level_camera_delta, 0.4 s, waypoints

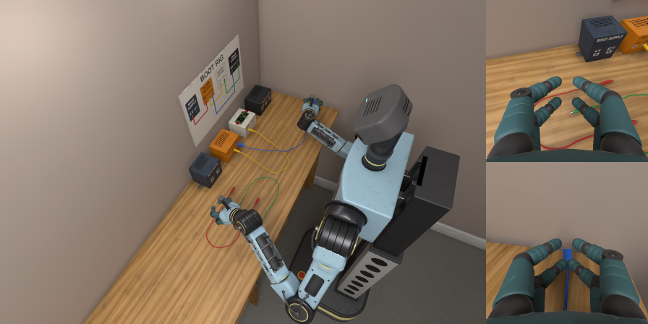R 292 1055 1150, 32 28 90, 94 -1 -33, 14, tips 19 -15 131, 19 15 131, -19 9 132, -19 -7 131. L -175 991 505, -57 61 55, 70 0 72, 15, tips 19 16 131, 19 -15 131, -19 -16 131, -19 16 131. Base. Camera 1945, -7 80 59, 100 8 0

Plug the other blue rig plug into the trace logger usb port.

R452483495492463501499t500500500i500500500m500485493r500516492 L500500500i500500500m500500500r500500500 B500500500
